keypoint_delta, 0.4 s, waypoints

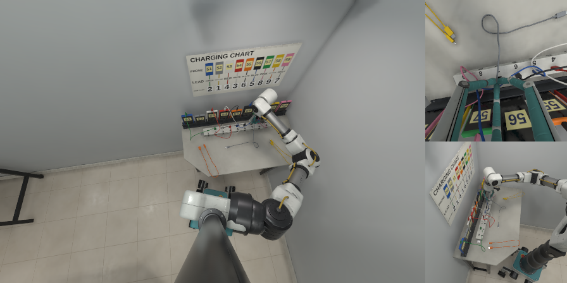R 291 995 531, 1 100 4, -84 -2 54, 0, tips 0 -4 201, 6 5 200, -6 5 200. Base. Camera 1078, 0 93 36, 100 0 0

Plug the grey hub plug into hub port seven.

R515500499510500493488499507t500516493i484488492m517488492 B500500500
